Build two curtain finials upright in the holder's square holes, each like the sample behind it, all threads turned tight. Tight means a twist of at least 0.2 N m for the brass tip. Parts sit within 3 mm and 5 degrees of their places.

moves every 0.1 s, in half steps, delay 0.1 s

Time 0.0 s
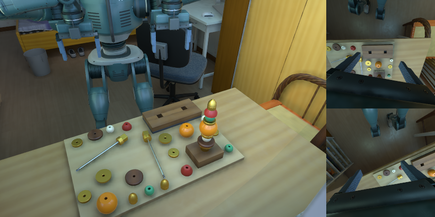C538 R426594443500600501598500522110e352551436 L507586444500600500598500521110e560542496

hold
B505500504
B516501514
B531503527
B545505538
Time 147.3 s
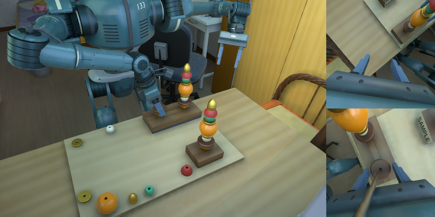C538 R497637421532594510528500404065e419558379 L566612462482591462409500541060e568579556

R500482500
R496464500
R480452494
R462450488
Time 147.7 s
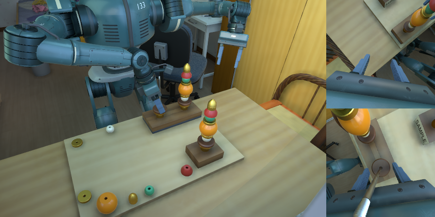C538 R497632420533594510528500404065e418556380 L566612462482591462409500541060e568579556

R448458484500496500500
R440470483500490500479e425482503
R419484478500484500500e403492508
R398496474499478502500e378506513
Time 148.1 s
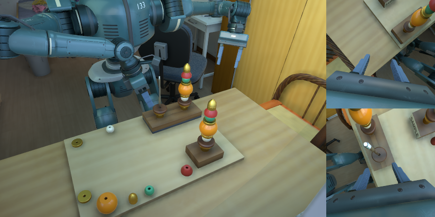C538 R485623417532594511533500405059e405551380 L566612462482591461409500541060e568579556

R388520472499476502500e370526523
R390544471500474500500e378538532
R401560473502476501500
R416562476501478503500
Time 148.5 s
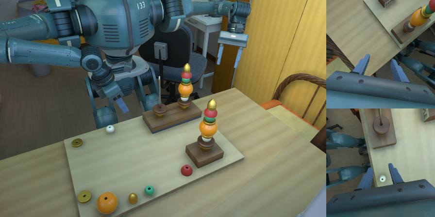C538 R462629411530594517549500413044e378555384 L566612462482591461409500541060e568579556

R439552481499482502500
R462538486500488500500
R481520493500494500500
hold
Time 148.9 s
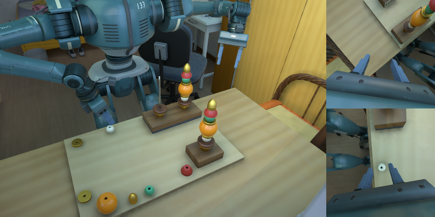C538 R450639408528594520558500419044e365562391 L566612462482591462409500541060e568579556

hold
hold
hold
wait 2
R500512500
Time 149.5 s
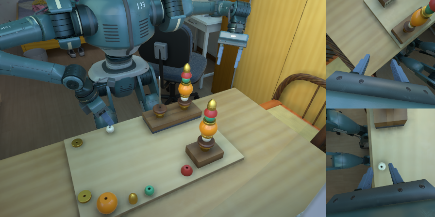C538 R450639408528594520558500419044e364563391 L566612462482591462409500541060e568579556

R500526500
R500542500
R498550499
R498542499
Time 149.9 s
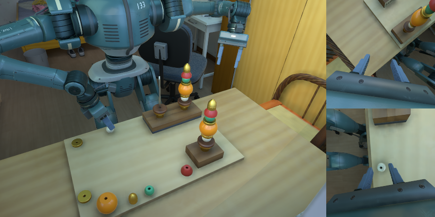C538 R450645408528594520559500419044e365565390 L566612462482591462409500541060e568579556

R500530500500500500474e509506494
R500516500
R501506498
R500502500
